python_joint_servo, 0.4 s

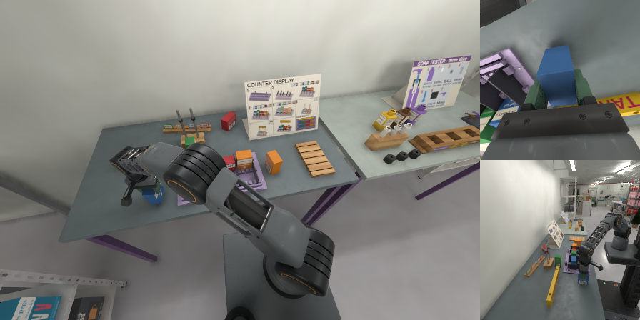R joints -55 52 69 0 59 -122, 392 473 85, 0 0 -100, 6 100 0, 44. Torso joints 549. Base. Camera 15 158 709, 61 -8 -79, -13 -99 0
arm.servo_j([-0.957, 0.913, 1.200, 0.004, 1.026, -2.125])
arm.gripper.move(0.044)
torso.move(0.549)
base.move(0.000, 0.000, 0.000)

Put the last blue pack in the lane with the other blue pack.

arm.servo_j([-0.953, 0.730, 1.278, 0.003, 1.130, -1.983])
arm.gripper.move(0.039)
